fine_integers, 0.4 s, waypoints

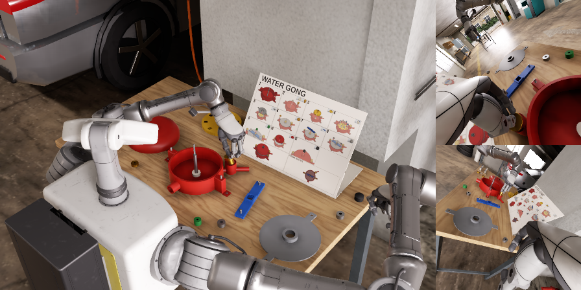R 612 -401 176, 0 1 -100, 39 92 1, 24, tips 15 23 122, 17 78 124, 7 47 80, -11 44 72. L 653 182 82, 0 0 -100, 8 100 0, 1, tips 17 -43 132, 25 -59 134, 7 -61 134, -11 -46 61. Base. Camera -431 -789 1273, 57 54 -62, 67 -74 -3
61165,-40128,17557,-6253,-30783,-99,2380,1511,2252,12181,1720,7822,12359,694,4681,8022,-1072,4390,7150,65339,18157,8205,1234,31378,-13,134,1746,-4276,13198,2486,-5922,13380,668,-6137,13376,-1075,-4573,6052,0,0,0

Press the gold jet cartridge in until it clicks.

61258,-40090,17505,-6250,-30769,-76,2382,1444,2247,12172,1720,7836,12363,695,4682,8032,-1070,4390,7160,65419,18336,5993,1228,31420,38,0,1644,-4413,13192,2494,-6011,13446,668,-5935,13378,-1074,-4619,6161,12,-12,2
